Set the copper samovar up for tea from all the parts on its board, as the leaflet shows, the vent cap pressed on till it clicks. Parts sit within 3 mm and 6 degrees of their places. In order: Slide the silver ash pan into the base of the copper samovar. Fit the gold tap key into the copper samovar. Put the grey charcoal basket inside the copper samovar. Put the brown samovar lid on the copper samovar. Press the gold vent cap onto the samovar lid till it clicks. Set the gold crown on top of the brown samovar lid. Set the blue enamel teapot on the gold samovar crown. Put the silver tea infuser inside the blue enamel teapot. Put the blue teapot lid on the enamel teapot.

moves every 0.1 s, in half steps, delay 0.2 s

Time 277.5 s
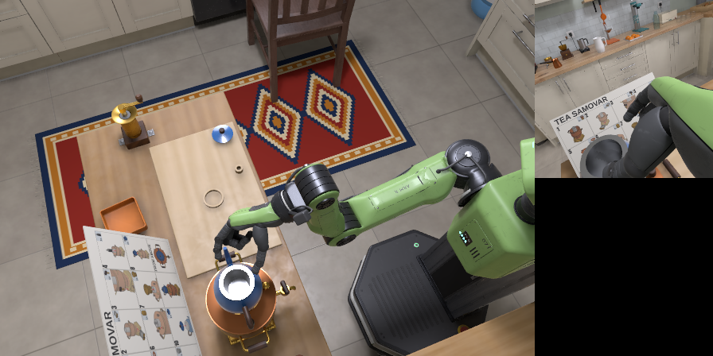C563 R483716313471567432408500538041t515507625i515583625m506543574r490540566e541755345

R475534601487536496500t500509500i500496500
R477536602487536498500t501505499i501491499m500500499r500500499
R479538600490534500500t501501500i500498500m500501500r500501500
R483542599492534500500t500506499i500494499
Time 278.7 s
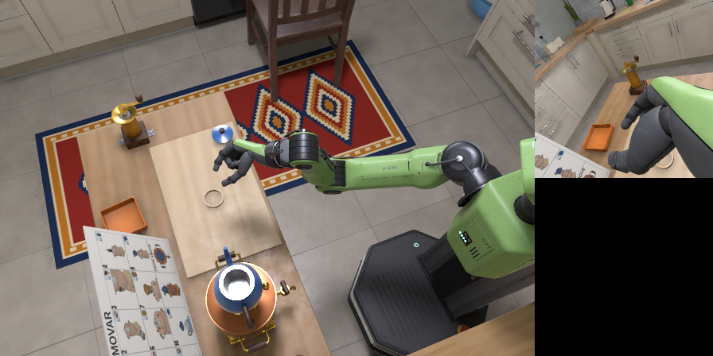C563 R471741374429555456456514588020t515522624i515571625m506544574r490540567e544778390

R504556595502528502500
R506556595504528501500
R508556592506526501500
R510556592508524500500
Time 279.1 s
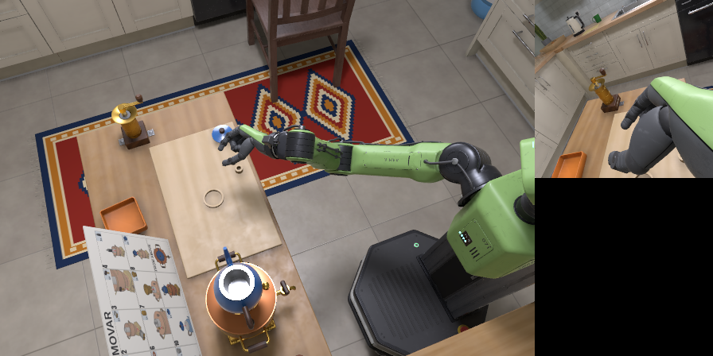C563 R471752394421554472475513596020t515522624i515571625m506543574r490540567e553783407

R510556592508524500500
R510556592508522500500
R512558589510520500500
R512560589510518500500
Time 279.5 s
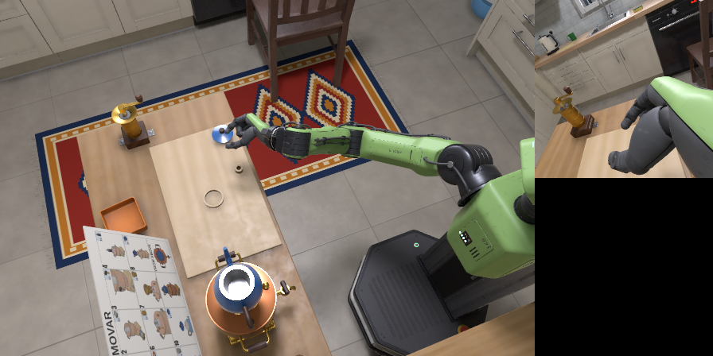C563 R472764414417554490493508599020t515522624i515571625m506543574r490540567e563783423

R509562588510516498500
R506564584510512498500
R497566568507506496500
R487564549504498497500
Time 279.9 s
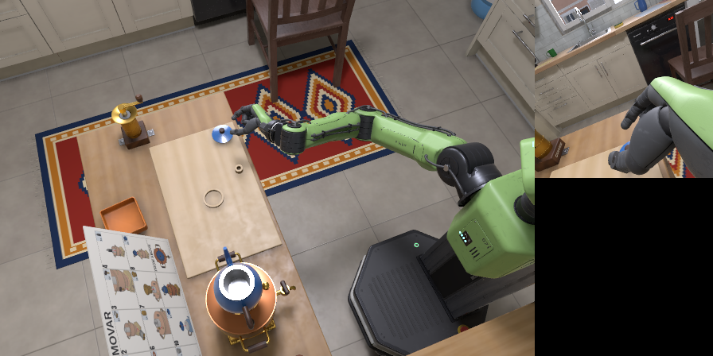C563 R474776433416555505506501600020t515522624i515571625m506543574r490540567e573780435

R479554527502492498500
R477538509500490498500
R485522499
hold
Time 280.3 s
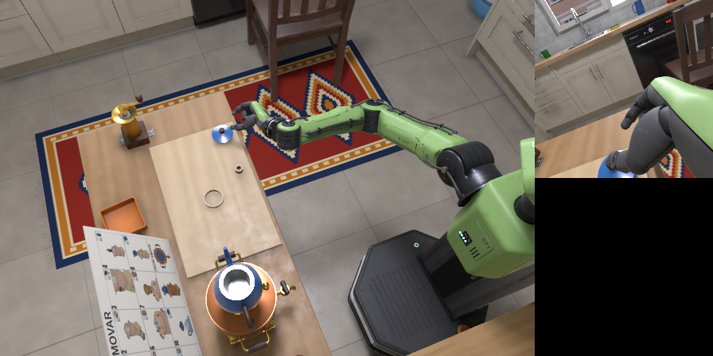C563 R473788444417556507507497600020t515522624i515571625m506543574r490540567e579779440

hold
R502498500500500500500
R500502498
R492512500500496500500
R482526500498492500500
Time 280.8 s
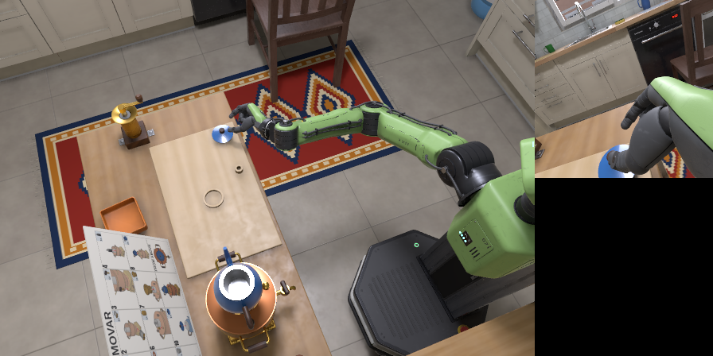C563 R470792444417556504503498600020t515522624i515571625m506543574r490540567e578781439

R474538501498488498500
R469544500498486498500
R473536499498488498500
R482526500498492500500
